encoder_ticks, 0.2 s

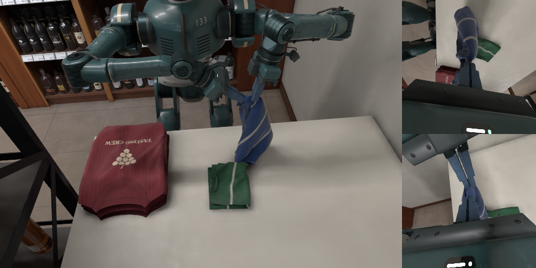R joints 98 17 -88 104 -82 41 0, 389 163 1076, 3 78 -62, 100 -4 0, 3. L joints 105 60 -80 116 -70 92 154, 399 206 1086, 9 -24 -97, 99 9 7, 2. Torso joints 372. Base. Camera 1085 50 1678, -68 -2 -73, 4 100 -6
3164,2236,1047,3230,1120,2514,2047,3,3243,2736,1133,3365,1247,3096,3798,2,372,0,0,2048

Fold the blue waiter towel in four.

3164,2236,1048,3230,1122,2514,2045,0,3242,2735,1133,3365,1247,3096,3798,35,372,0,0,2048
